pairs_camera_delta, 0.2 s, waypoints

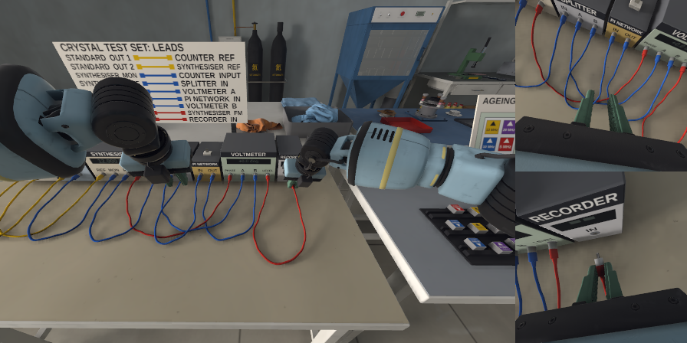R 119 42 603, -12 47 87, 99 6 11, 13. L -192 21 430, -6 48 88, 99 -8 11, 24. Base. Head 0 37. Camera 443, 0 -80 -60

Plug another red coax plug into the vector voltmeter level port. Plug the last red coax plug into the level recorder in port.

R: position x=-5 y=-7 z=+11 rotation rx=+0.0 ry=+1.2 rz=+3.4 grip=-13 | L: position x=+0 y=+0 z=+0 | base forward=+0 left=+0 turn_left=+0.0 | head pan=+0.1 tilt=+0.1
